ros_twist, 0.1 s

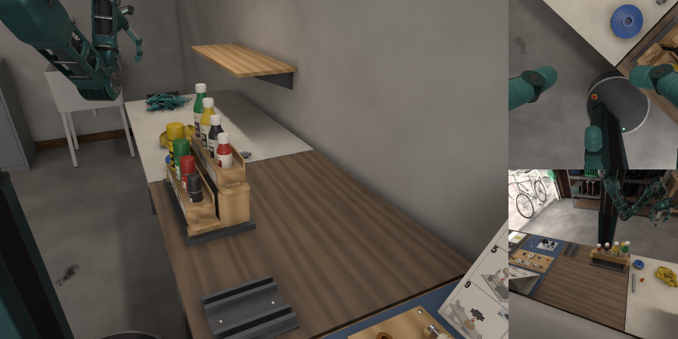R 212 451 419, 10 20 -97, 32 -93 -16, 74, tips 0 -45 152, 39 23 152, -39 23 152. Base. Camera 306 -741 619, 24 85 -47, 96 -28 -1

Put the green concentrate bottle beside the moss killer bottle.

twist: {linear: {x: -0.156, y: 0.076, z: 0.024}, angular: {x: -0.01, y: -0.09, z: 0.41}}
gripper: {position: 0.074}
thumb: {thumb_x: 0.000, thumb_y: 0.000, thumb_z: 0.000}
index: {index_x: 0.000, index_y: 0.000, index_z: 0.000}
middle: {middle_x: 0.000, middle_y: 0.000, middle_z: 0.000}
cmd_vel: {linear: {x: 0.000, y: 0.000}, angular: {z: 0.00}}
